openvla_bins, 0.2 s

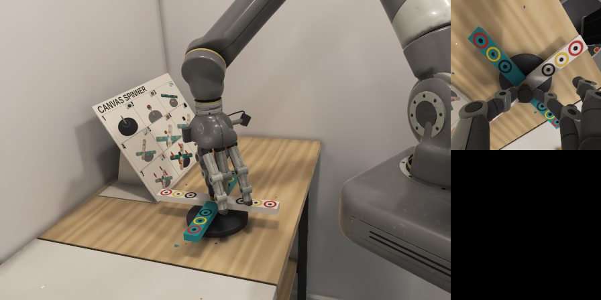R -23 79 869, 7 92 39, 47 32 -83, 26, tips 0 -27 175, 30 95 176, 0 22 178, -30 95 176. Base. Camera 508, -6 -92 -39

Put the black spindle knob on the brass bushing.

128 128 127 134 204 161 18 128 127 128 128 128 128 128 129 128 128 128 128 128 128 128
